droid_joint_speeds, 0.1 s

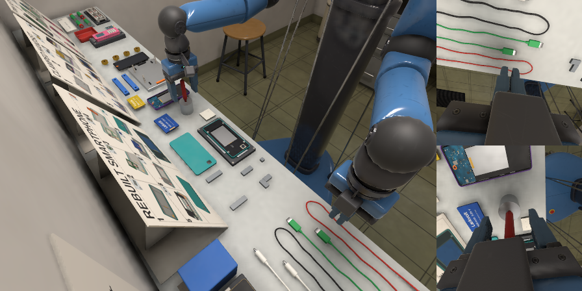R joints 2 -8 105 0 -97 90, 387 -228 83, 0 0 -100, -100 4 0, 65. L joints 21 -5 108 0 -103 -21, 381 331 118, 0 0 -100, 0 -100 0, 7. Torso joints 786. Base. Camera 693 349 605, -38 -50 -78, -78 63 -2

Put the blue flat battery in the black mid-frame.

[0.00, 0.00, 0.07, 0.00, -0.07, 0.00, 0.31, 0.00, 0.00, 0.00, 0.00, 0.00, 0.00, 0.91, 0.000, 0.000, 0.000, 0.00]
